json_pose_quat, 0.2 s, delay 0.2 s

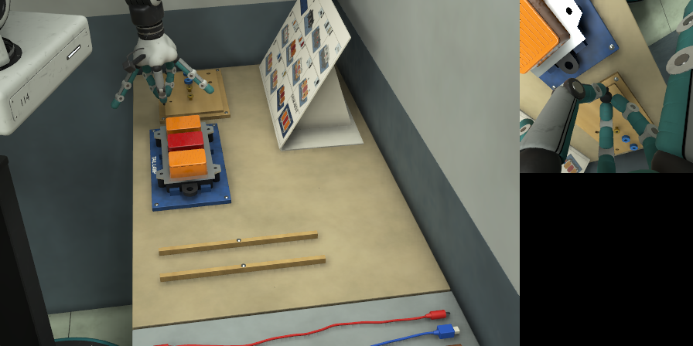R 203 438 84, 7 1 -100, -38 92 -2, 13, tips 0 -14 146, 109 -35 133, 9 11 146, -9 13 146, -109 -35 133. Base. Camera 802 -985 901, -21 80 -57, 97 23 -3
{"arm": {"position": [0.203, 0.438, 0.084], "rotation": [0.034, -0.196, 0.980, -0.002], "gripper": 0.013, "thumb": [0.000, -0.014, 0.146], "index": [0.109, -0.035, 0.133], "middle": [0.009, 0.011, 0.146], "ring": [-0.009, 0.013, 0.146], "little": [-0.109, -0.035, 0.133]}, "base": [0.000, 0.000, 0.000]}

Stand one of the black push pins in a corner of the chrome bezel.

{"arm": {"position": [0.221, 0.353, 0.087], "rotation": [0.034, -0.288, 0.957, -0.001], "gripper": 0.010, "thumb": [0.000, -0.013, 0.145], "middle": [0.008, 0.010, 0.146], "ring": [-0.009, 0.012, 0.145]}}
